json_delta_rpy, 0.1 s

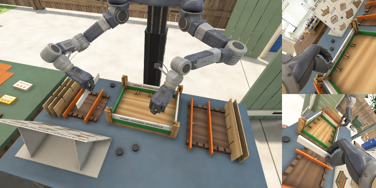R 517 -250 163, 0 6 -100, 0 100 6, 3, tips 15 39 124, 23 57 125, 7 57 125, -10 41 57, -21 40 52. L 556 126 151, 1 -1 -100, -87 49 -1, 5, tips 16 -39 122, 23 -58 124, 6 -59 124, -10 -40 64, -21 -40 58. Base. Camera 1024 159 749, -67 -16 -73, -24 97 1

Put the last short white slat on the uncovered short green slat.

{"right": {"position": {"x": -7.6, "y": 19.4, "z": 4.7}, "rotation": {"roll": 0.0, "pitch": -0.5, "yaw": 0.0}, "grip": 0.00}, "left": {"position": {"x": -4.3, "y": 13.2, "z": -1.7}, "rotation": {"roll": -0.1, "pitch": 0.0, "yaw": -4.1}, "grip": 0.14}}
